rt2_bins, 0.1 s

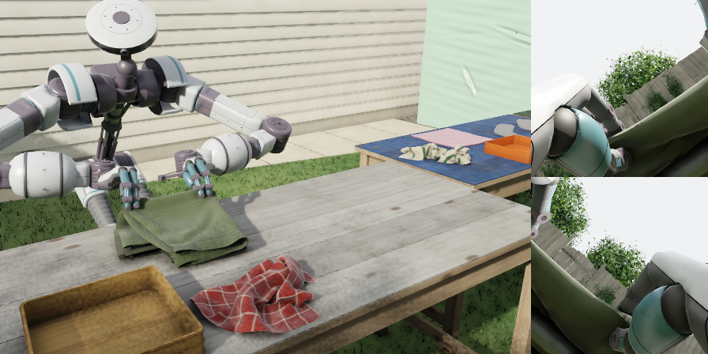R 675 -265 886, 82 -22 -52, 54 5 84, 2, tips 19 46 153, 26 69 155, 4 67 155. L 733 -72 883, 82 -22 -53, -49 21 -85, 0, tips 23 -49 152, 30 -71 154, 6 -69 154. Base. Camera 1826 -777 1383, -71 62 -33, 66 75 -2

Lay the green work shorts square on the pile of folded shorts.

0 124 129 126 128 126 128 255 128 128 128 128 128 128 128 128 128 125 129 126 128 126 128 255 128 128 128 128 128 128 128 128 128 128 128 128
